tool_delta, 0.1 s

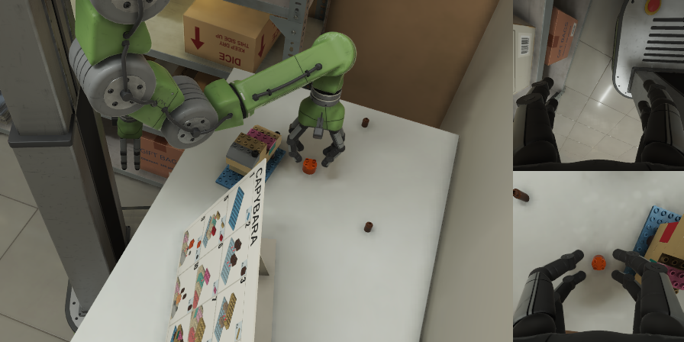R 181 939 782, -2 99 -14, -99 0 17, 42, tips 18 -29 147, 18 29 147, -18 29 146, -18 -29 146. L -289 1291 1083, -9 99 12, 8 13 -99, 126, tips 18 74 147, 18 -74 147, -18 -74 147, -18 74 147. Base. Camera 1815, 5 79 61, 100 -6 0

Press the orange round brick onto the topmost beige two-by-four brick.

R500500500500500500501t500500500i500500500m500500500r500500500 L500500500 B500500500
